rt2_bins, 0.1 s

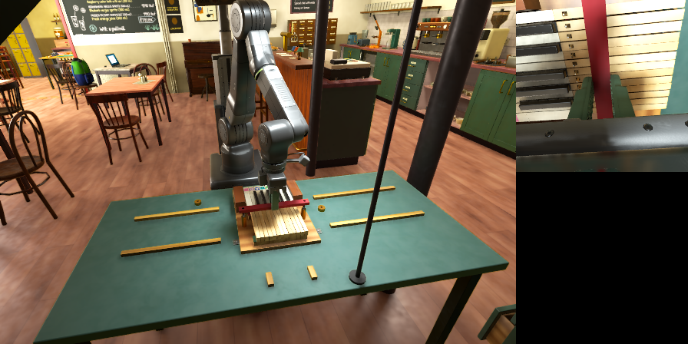R 475 74 836, 0 -1 -100, 100 0 0, 19. Base. Camera 1131 -67 1323, -86 13 -49, 16 99 -3

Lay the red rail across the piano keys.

0 128 128 125 128 128 128 255 128 128 128
